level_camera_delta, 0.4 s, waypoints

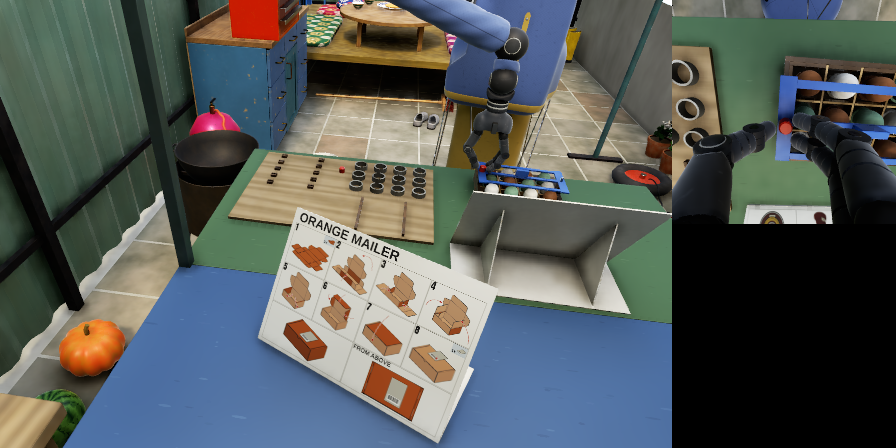R 489 672 1279, 1 100 -1, 98 -1 -19, 20, tips 0 -22 177, 15 20 178, -15 20 178. Base. Camera 1604, 2 59 81, 100 -3 0

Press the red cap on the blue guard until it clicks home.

R500495500500500500499t500501500i500501500m500502500 B500500500
